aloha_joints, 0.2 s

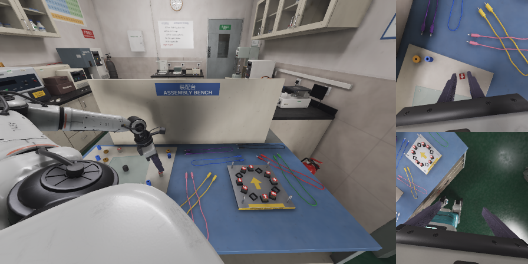R joints 150 32 -101 85 -39 114 -120, 334 -163 525, 0 0 -100, 0 -100 0, 128. L joints 66 118 -93 112 -84 52 -19, 249 567 75, 21 -4 -98, -16 -99 0, 33. Torso joints 405. Base. Head 54 32. Camera 123 72 576, 50 68 -53, 81 -59 0
[1.159, 2.067, -1.627, 1.952, -1.458, 0.906, -0.334, 0.26, 2.620, 0.554, -1.763, 1.485, -0.685, 1.998, -2.098, 1.00, 0.405, 0.000, 0.000, 0.000, 0.938, 0.558]

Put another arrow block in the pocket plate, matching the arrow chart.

[1.151, 2.059, -1.662, 1.935, -1.460, 0.870, -0.354, 0.26, 2.620, 0.554, -1.763, 1.485, -0.686, 1.998, -2.098, 1.00, 0.405, 0.000, 0.000, 0.000, 0.937, 0.558]
